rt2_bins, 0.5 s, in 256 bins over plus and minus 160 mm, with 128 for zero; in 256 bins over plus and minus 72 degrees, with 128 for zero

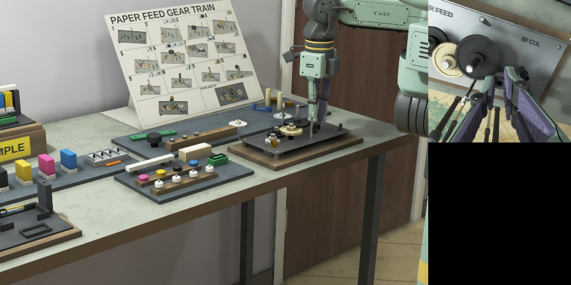R 542 -30 78, 0 1 -100, 29 -96 -1, 11. Base. Camera -505 1156 570, 72 -61 -34, -64 -77 1

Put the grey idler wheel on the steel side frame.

0 128 128 128 128 128 128 203 128 128 128
